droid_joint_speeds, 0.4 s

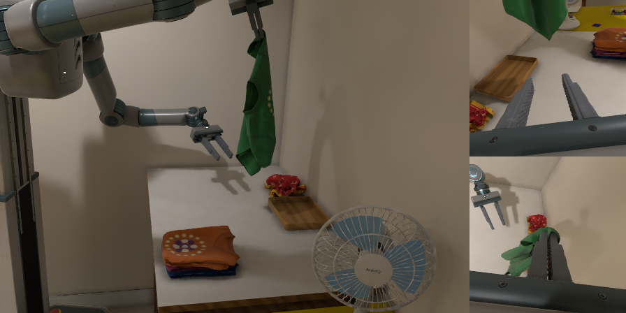R joints 103 14 -79 80 100 -63 -28, 701 137 1458, 25 62 -74, 95 -1 32, 3. L joints 1 31 4 91 90 -60 -70, 597 314 975, 57 -72 -41, -78 -62 0, 50. Torso joints 937. Base. Camera 671 -1387 1539, -2 95 -32, 100 4 5

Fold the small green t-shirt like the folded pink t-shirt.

[-0.01, -0.02, 0.03, 0.01, -0.05, -0.07, -0.57, 1.00, 0.00, 0.00, 0.00, 0.00, 0.00, 0.00, 0.00, 0.61, 0.000, 0.000, 0.000, 0.000]
